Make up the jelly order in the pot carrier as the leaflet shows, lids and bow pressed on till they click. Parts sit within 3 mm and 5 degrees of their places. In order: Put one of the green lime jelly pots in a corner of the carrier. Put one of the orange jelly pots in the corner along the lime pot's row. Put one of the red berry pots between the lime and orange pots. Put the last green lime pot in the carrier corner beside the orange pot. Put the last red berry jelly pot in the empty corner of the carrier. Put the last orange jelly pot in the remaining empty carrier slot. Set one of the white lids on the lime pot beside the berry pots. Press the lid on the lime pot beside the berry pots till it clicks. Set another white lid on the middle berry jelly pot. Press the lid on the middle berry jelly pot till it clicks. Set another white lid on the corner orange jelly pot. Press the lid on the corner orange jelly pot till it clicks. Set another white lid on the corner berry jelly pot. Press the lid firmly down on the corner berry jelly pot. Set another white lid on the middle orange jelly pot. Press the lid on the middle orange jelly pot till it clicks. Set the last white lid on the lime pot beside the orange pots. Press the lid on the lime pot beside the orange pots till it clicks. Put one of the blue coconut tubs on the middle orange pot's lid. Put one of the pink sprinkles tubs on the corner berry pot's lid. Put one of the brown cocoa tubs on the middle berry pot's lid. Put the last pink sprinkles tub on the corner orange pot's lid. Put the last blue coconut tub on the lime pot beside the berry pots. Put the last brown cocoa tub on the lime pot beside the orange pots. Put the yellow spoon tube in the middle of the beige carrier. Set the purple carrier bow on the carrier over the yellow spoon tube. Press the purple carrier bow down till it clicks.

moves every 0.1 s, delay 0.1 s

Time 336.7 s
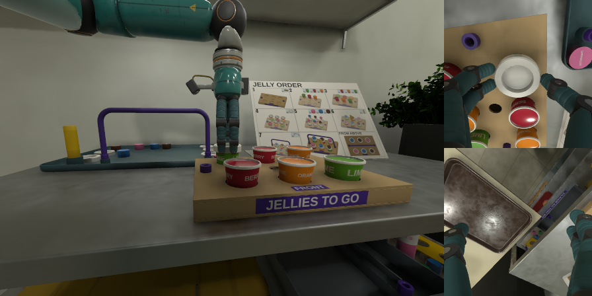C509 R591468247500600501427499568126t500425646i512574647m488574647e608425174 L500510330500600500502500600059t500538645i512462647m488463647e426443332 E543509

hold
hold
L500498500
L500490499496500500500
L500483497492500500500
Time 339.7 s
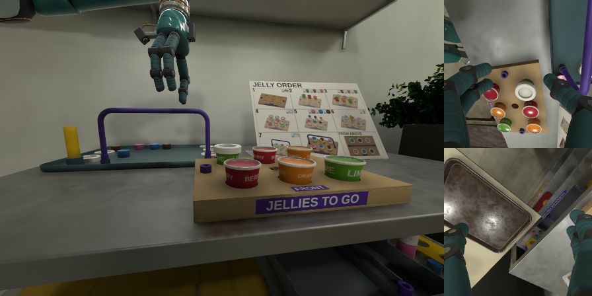C509 R591468247500600501427499568126t500425646i512574647m488574647e608425174 L470482332500599485512515598067t500543646i512459646m488459647e404444319 E543509

L451494520503504500500
L451494520503503500500
L450495520502503501500
L451495520502503501500e484500479
L451495521502504500500e486494478
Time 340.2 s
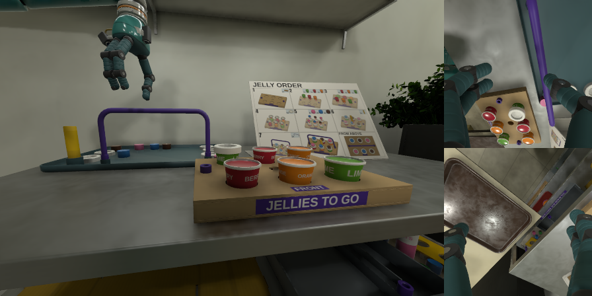C509 R591468247500600501427499568126t500425646i512574647m488574647e608425174 L443479343499599488518512598067t500543646i512459646m488459647e391449308 E543509

L451494520503504500500e489489478
L451494520503504500500e492486479
L451494520503504500500e496482482
L451495520503503500500e498482484
L452498520503503500500e501482488
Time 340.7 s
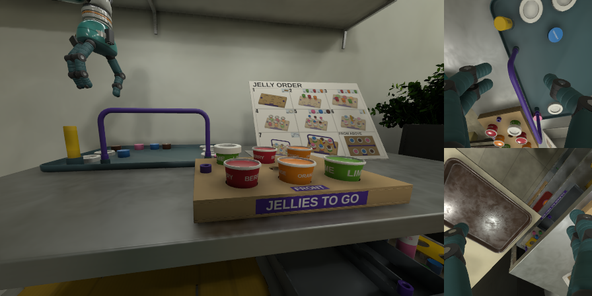C509 R591468247500600501427499568126t500425646i512574647m488574647e608425174 L416475353500600492525507597067t500543646i512459646m488459647e385443296 E543509

L458512518503504501500e500490491
L466529514503504501500
L477543510502503500500
L486550506502503500500
L493553503503504500500e494508494
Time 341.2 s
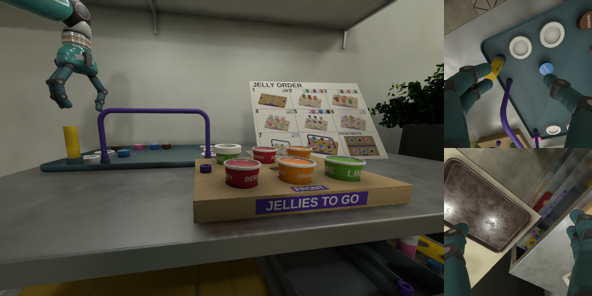C509 R591468247500600501427499568126t500425646i512574647m488574647e608425174 L398489361500600496530504595067t500543646i512459646m488459647e385439291 E543509

L496552501503504500500e494509495
L498545501502503500500e496507498
L499536500502502500500e498505499
L500521500
hold
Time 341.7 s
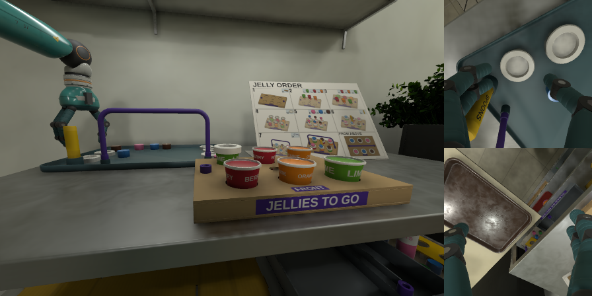C509 R591468247500600501427499568126t500425646i512574647m488574647e608425174 L397513361500600499536501593067t500543646i512459646m488459647e383442290 E543509

hold
hold
L501511499
L502522499
L501523500
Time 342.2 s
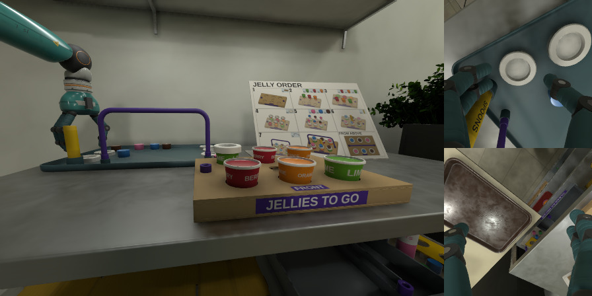C509 R591468247500600501427499568126t500425646i512574647m488574647e608425174 L397516361500600500536500593067t500543646i512459646m488459647e382443290 E543509

L500518500
L500510500
hold
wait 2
Lt500495500i500505500m500505500
hold
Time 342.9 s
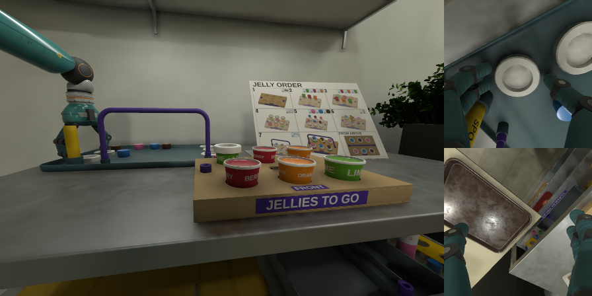C509 R591468247500600501427499568126t500425646i512574647m488574647e608425174 L397522361500600500536500593067t500542646i512459646m488459647e383443292 E543509

Lt500495500i500505500m500505500
Lt500495500i500505500m500505500
Lt500495500i500505500m500505500
Lt500499500i500505500m500505500
Lt500497499i500502499m500502499
Lt500491498i500505499m500505499
Lt500485497i500508499m500508499
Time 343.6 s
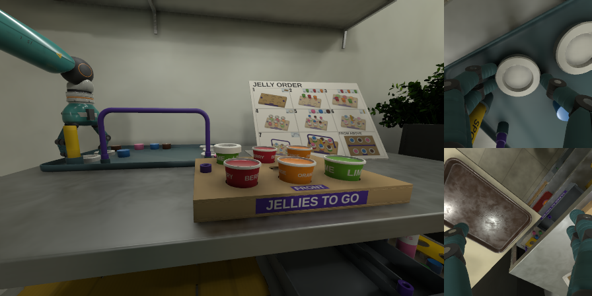C509 R591468247500600501427499568126t500425646i512574647m488574647e608425174 L397522361500600500536500593054t500537646i512466647m488466647e383443291 E543509

Lt500485497i500510498m500510498
L500493500i500511498m500511498
L500479500i500512498
L501465500e497498493
L502454500e498497493
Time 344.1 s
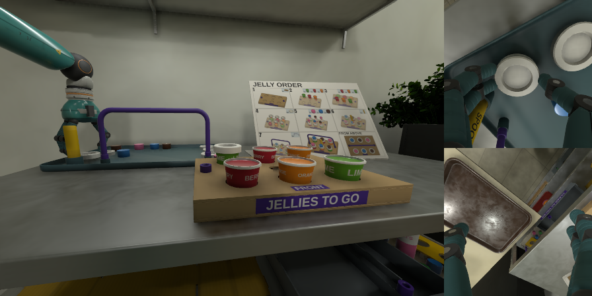C509 R591468247500600501427499568126t500425646i512574647m488574647e608425174 L397518361500600500536500593052t500535645i512466646m488466646e383442291 E543509

L505448500e501494497
L508447500e503494501
L513449501e504495505
L520452502
L532463503
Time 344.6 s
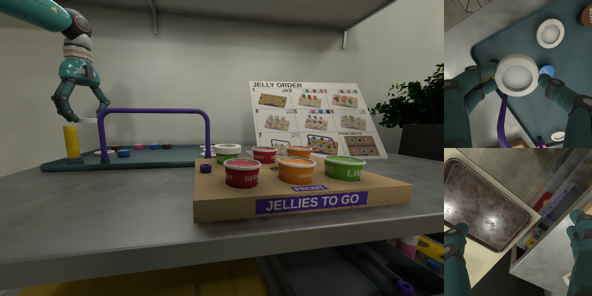C509 R591468247500600501427499568126t500425646i512574647m488574647e608425174 L400492362500600500536500593052t500535645i512466646m488466646e383440289 E543509

L545480504
L553493504
L555499503500500499500
L555500501
L554500499e515507526
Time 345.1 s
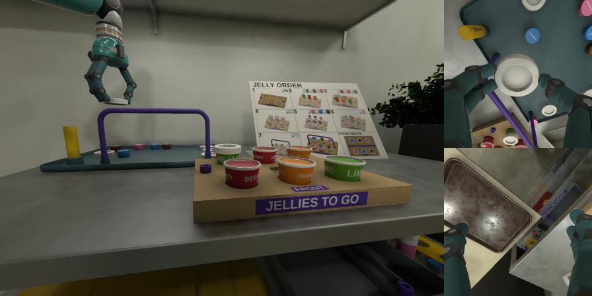C509 R591469247500600501427499568126t500425646i512574647m488574647e608425174 L424481363500600500536500593052t500535645i512466646m488466646e389439300 E543509

L554500496
L554500495
L554500493
L554500491
L553500489
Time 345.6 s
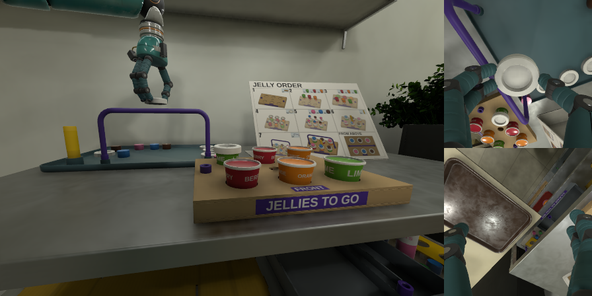C509 R591468247500600501427499568126t500425646i512574647m488574647e608425174 L453481361500600501536500593052t500535645i512466646m488466646e399442314 E543509

L553500486
L552500483499500499500
L551500481
L550499478e536504520
L549499476
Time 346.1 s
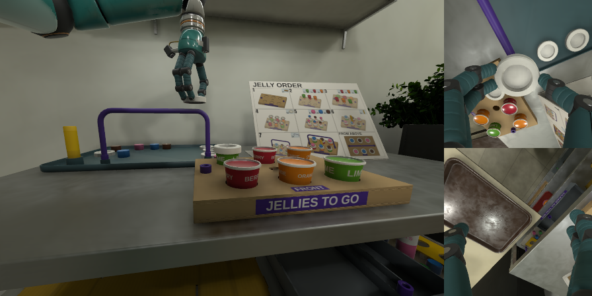C509 R591468247500600501427499568126t500425646i512574647m488574647e608425174 L482481354500600500536500593052t500535645i512466646m488466646e416447328 E543509

L548499475
L548500475
L547503475
L547506475e542497507
L541517479e535497504
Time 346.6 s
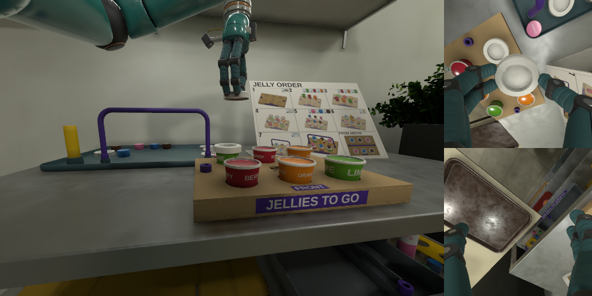C509 R591468247500600501427499568126t500425646i512574647m488574647e608425174 L508480340500600500536500593052t500535645i512466646m488466646e438448337 E543509

L530533484e524507504
L518543490e512514504
L509540496
L503528499
L500512499
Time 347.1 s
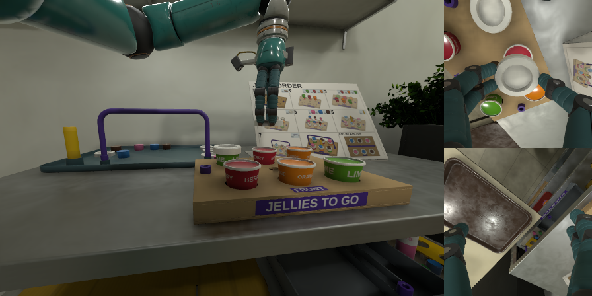C509 R591469247500600501427499568126t500425646i512574647m488574647e608425174 L522497333500600500536500593052t500535645i512466646m488466646e449453339 E543509

hold
L500500500
hold
L499504502
L496511503
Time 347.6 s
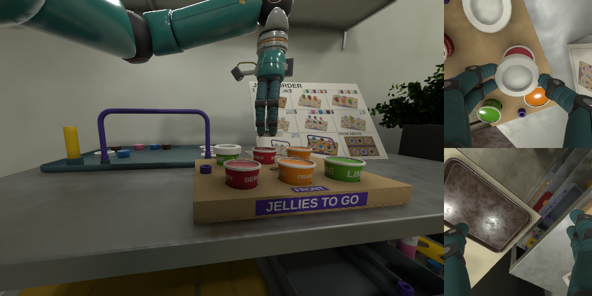C509 R591469247500600501427499568126t500425646i512574647m488574647e608425174 L522501333501600500536500593052t500535645i512466646m488466646e449454339 E543509

L495516503
L497517502
L499514501
L499511501
L500507500
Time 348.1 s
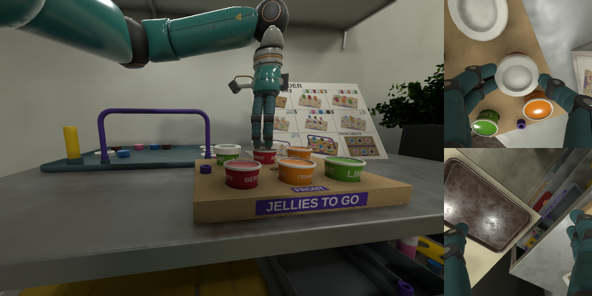C509 R591469247500600501427499568126t500425646i512574647m488574647e608425174 L521508334500600500536500593052t500535645i512466646m488466646e447457339 E543509

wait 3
Lt500493499i500506499m500505499
Lt500501500i500501500m500501500
Lt500502500i500499500m500499500
Lt500502500i500497500m500497500
Lt500503500i500496500m500496500
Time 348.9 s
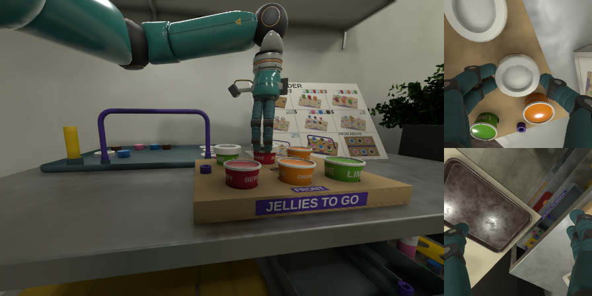C509 R591469247500600501427499568126t500425646i512574647m488574647e608425174 L521509334501600500536500593055t500537645i512465646m488465646e447457340 E543509

Lt500506500i500494500m500494500
Lt500505500
hold
hold
hold
L500495500498500501500
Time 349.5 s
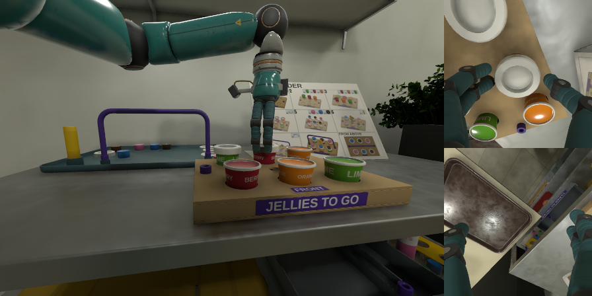C509 R591469247500600501427499568126t500425646i512574647m488574647e608425174 L521510334501600500536500593067t500542645i512459646m488459646e447458340 E543509

L500487499494500503500
L498484494490500504500
L495487486486500505500
L493494482488500505500
L493501481494501503500
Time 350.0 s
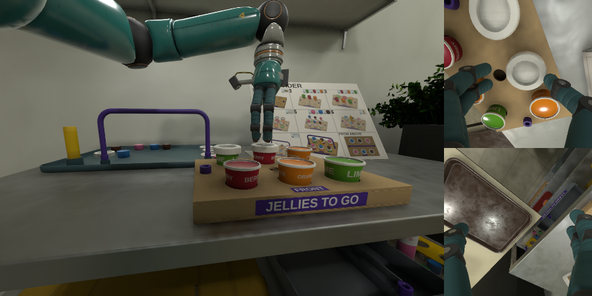C509 R591469247500600501427499568126t500425646i512574647m488574647e608425174 L520504331495599486535515592067t500543645i512458646m488459646e449457340 E543509

L494507485
L496511492499500500500
L498513497
L499515499
L499516499499500501500
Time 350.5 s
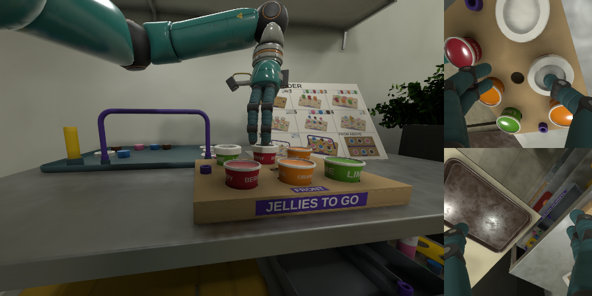C509 R591469247500600501427499568126t500425646i512574647m488574647e608425174 L517506325494598482535520591067t500542645i512458646m488459646e448458340 E543509

hold
Lt500503502
hold
Lt500503503
L499507499t500504503
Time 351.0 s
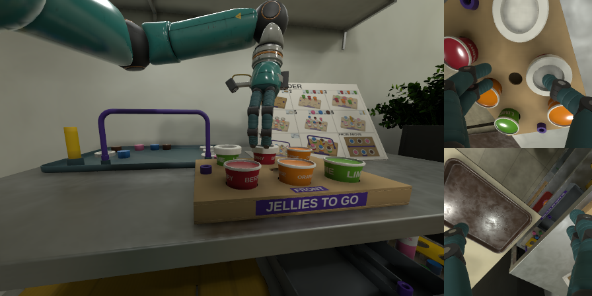C509 R591469247500600501427499568126t500425646i512574647m488574647e608425175 L518507325495599484535516592065t500541644i512458646m488459646e447458340 E543509

L499495500
L499481501496500502500t500504502e503490499
L498465502
L493455505500499500500t500499499
L486453510501498500500
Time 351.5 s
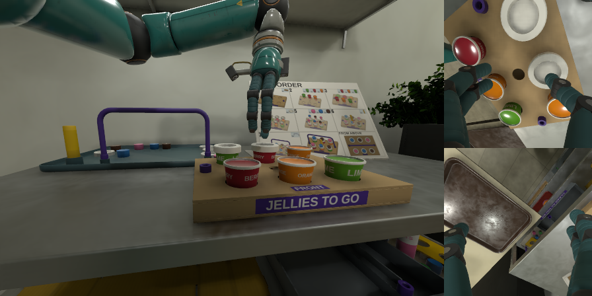C509 R591468247500600501427499568126t500425646i512574647m488574647e608425174 L517498325493598482535520592069t500545647i512458646m488459646e448454339 E543509

L477458517501498500500
L469466524501498500500t500499499
L463477528502498500500
L460487531502498500500
L458496532502498500500
